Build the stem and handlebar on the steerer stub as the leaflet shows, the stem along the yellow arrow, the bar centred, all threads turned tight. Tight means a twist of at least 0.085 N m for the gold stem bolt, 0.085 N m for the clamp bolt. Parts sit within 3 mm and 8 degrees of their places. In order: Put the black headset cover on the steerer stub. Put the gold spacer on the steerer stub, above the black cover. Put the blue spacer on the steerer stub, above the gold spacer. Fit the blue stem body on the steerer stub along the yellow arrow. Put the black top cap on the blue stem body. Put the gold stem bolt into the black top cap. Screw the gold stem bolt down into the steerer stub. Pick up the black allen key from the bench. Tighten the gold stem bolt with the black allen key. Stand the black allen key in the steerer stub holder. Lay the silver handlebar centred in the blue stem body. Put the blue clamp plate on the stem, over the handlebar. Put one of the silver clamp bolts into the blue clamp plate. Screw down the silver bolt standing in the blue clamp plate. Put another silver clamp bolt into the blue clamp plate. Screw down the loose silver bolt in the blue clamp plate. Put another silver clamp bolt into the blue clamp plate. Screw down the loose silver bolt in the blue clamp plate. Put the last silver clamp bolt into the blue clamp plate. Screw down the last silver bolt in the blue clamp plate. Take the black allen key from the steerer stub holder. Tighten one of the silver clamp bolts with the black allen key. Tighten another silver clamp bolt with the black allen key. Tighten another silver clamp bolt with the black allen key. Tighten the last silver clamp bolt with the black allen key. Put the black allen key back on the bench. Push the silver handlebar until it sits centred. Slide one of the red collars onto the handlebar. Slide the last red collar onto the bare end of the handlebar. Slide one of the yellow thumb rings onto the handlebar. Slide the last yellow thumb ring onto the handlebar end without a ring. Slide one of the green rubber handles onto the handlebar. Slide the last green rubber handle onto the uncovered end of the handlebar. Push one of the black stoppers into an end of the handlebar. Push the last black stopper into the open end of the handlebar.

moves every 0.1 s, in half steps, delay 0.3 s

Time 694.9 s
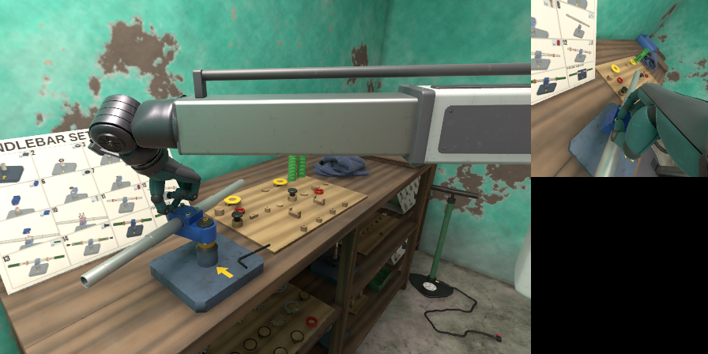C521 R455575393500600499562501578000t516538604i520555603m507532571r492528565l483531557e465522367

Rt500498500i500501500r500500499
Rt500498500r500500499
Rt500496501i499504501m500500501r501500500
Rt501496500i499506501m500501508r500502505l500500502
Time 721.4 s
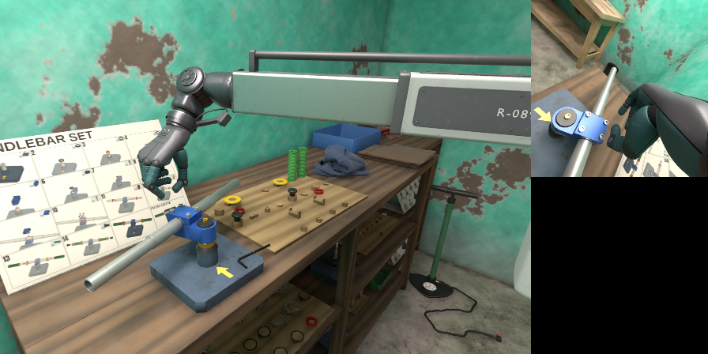C521 R452565395501600499445499417026t518521615i518578618m505547604r491532578l482532570e487514411

hold
Rt498498500
R507496504500504497500t498504500i500497501m500496500
R515492505500510492500t499508500i500494502m500492500
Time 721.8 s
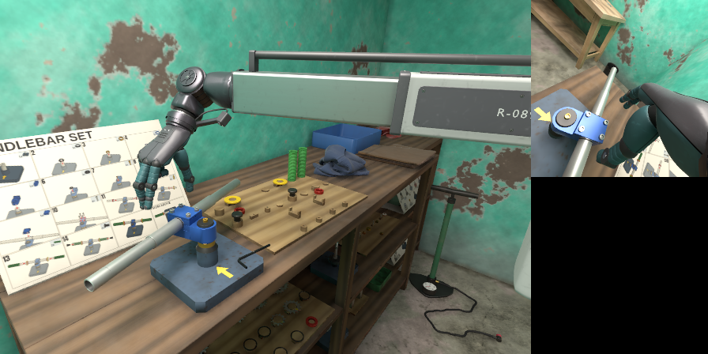C521 R452565395501600499445499417093t517492622i523603619m506602623r491532578l482532570e487514411

R525490507502518484500t499510500i500491503m500489501
R531486510502526482500t500511499i500490502m500489500
R534486510502528479500t500511500i500490502m500488500
R532488508502528479500t500511500i500490501m500489500
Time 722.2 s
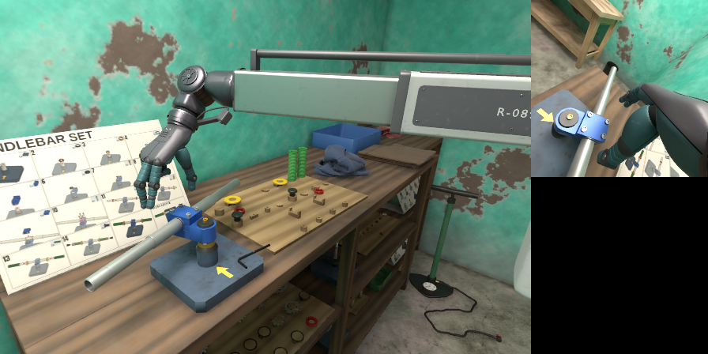C521 R454564395505600499440502420088t515496622i524599620m506599623r491532578l482532570e489513410

R529492508503530480500t500510500i500490501m500489500
R527492508505530482500i500490500m500489500
R524494508505530482500t500505500i500489500m500489500
R522496509505530482500t500505500i500489500m500489500
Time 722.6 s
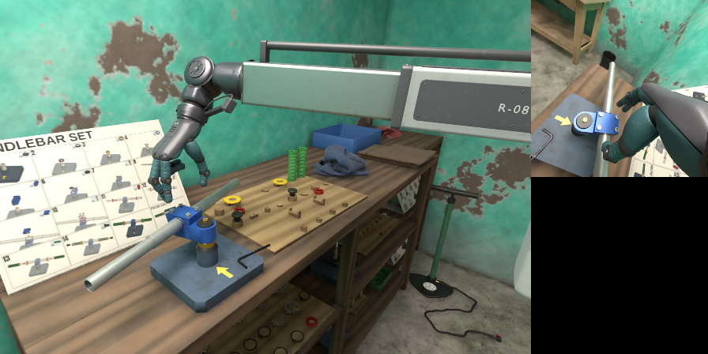C521 R462562396520598498426514435062t515509622i524587623m506585623r491532578l482532570e494509409

R521496508505530482500t500506500i500489500m500489500
R522496506505532482500t500507500i500489500m500494500
R521498508505532482500t500507500i500494500m500494500
R518500508505530482500t500508500i500495500m500496500
